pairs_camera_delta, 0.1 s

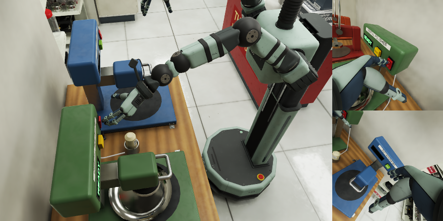R -33 -373 956, 0 64 77, -99 13 -10, 81, tips 13 -10 103, 18 89 104, 3 90 105, -11 90 102. L -183 -7 825, -86 18 48, 13 -83 55, 81, tips 13 11 103, 20 -89 104, 5 -89 105, -9 -34 56. Camera 950, 0 -64 -77

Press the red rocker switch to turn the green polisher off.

R: position x=+1 y=-1 z=+0 rotation rx=-0.1 ry=-0.1 rz=+0.1 | L: position x=-8 y=-1 z=-2 rotation rx=-0.1 ry=-0.1 rz=+0.1 thumb thumb_x=+0 thumb_y=+0 thumb_z=+0 index index_x=+0 index_y=+0 index_z=+0 middle middle_x=+0 middle_y=+0 middle_z=+0 ring ring_x=+0 ring_y=+0 ring_z=+0
